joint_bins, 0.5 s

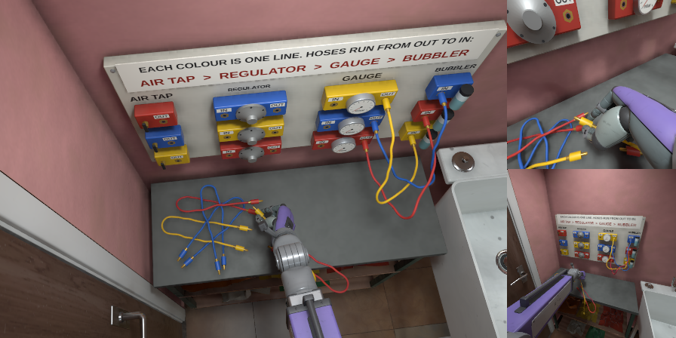R joints 1 74 9 -1 -28 69, 688 17 79, 44 54 -72, 62 -76 -19, 0, tips 16 37 121, 16 62 122, 7 32 71, -8 28 65, -17 31 56. Torso joints 686. Base. Camera 327 128 1277, 38 -9 -92, -24 -97 0

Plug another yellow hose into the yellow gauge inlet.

142 147 126 205 95 118 0 129 137 123 130 117 123 128 129 127 128 129 127 128 128 128 128 128 128 128
